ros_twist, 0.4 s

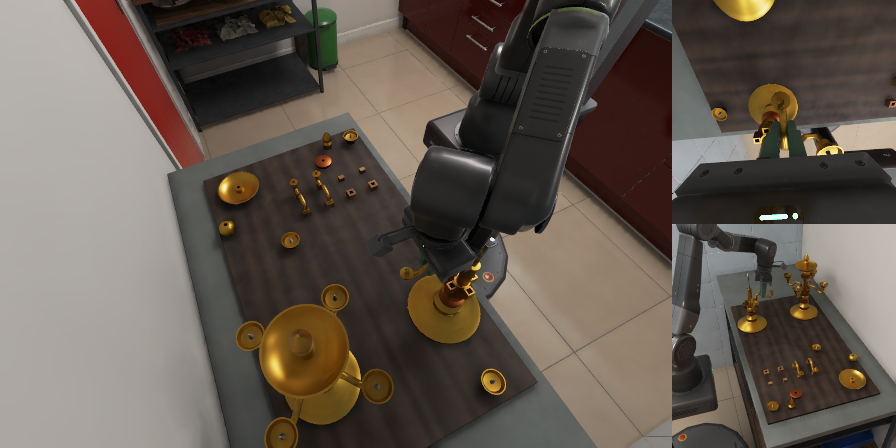R 464 311 1073, -12 0 -99, 0 -100 0, 10. Base. Camera 686 476 1581, -18 -51 -84, -92 40 -4

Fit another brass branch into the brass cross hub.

twist: {linear: {x: -0.002, y: 0.012, z: 0.003}, angular: {x: 0.00, y: 0.00, z: 0.00}}
gripper: {position: 0.000}
cmd_vel: {linear: {x: 0.000, y: 0.000}, angular: {z: 0.000}}
